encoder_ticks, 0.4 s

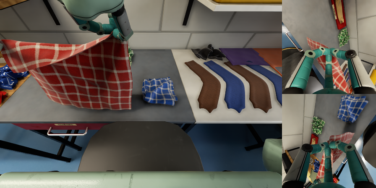R joints 137 3 -72 108 -124 132 72, 339 60 1119, 62 0 -78, -76 21 -61, 0, tips 0 -8 143, 8 4 142, -6 -1 141. L joints 153 74 -92 130 -116 127 24, 340 345 1089, 62 0 -78, 77 19 61, 0, tips 0 9 144, 5 0 141, -5 -4 142. Torso joints 178. Base. Head 0 52. Camera 99 2 1208, 62 0 -78, 0 -100 0
3610,2077,1231,3274,632,3555,2868,0,0,-8,143,8,4,142,-6,-1,141,3786,2886,1003,3530,731,3490,2326,0,0,9,144,5,0,141,-5,-4,142,178,0,0,2048,2047,2634

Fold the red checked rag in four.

3539,2075,1224,3299,612,3549,2874,18,0,11,130,-18,-11,122,17,-10,122,3716,2912,982,3564,726,3435,2348,21,0,-12,130,-19,10,121,19,11,121,177,0,0,2048,2047,2634
